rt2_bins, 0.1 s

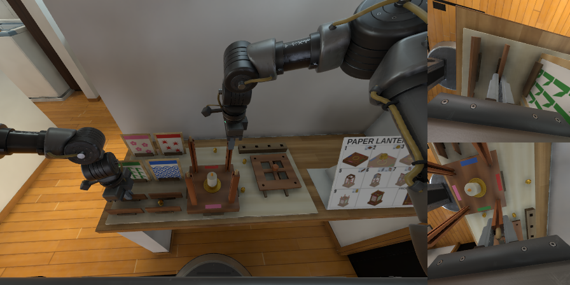R 514 -66 226, 0 0 -100, 100 5 0, 19. L 394 331 52, 0 0 -100, 100 4 0, 4. Base. Head 0 48. Camera 129 -8 658, 67 0 -74, 0 -100 -1

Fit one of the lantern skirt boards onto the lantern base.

0 128 128 128 128 128 128 175 128 128 128 128 128 128 255 128 128 128 128 128
